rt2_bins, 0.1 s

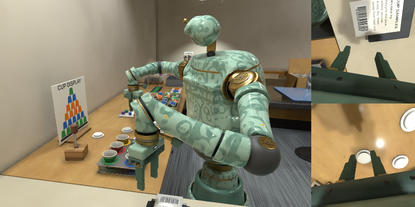R 367 -369 116, 1 0 -100, -62 78 0, 32. L 472 336 133, 1 0 -100, 75 66 0, 57. Base. Camera 610 872 518, -28 -92 -28, -96 29 -1

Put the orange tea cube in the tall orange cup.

0 124 109 128 128 128 132 180 128 128 128 128 128 128 123 128 128 128
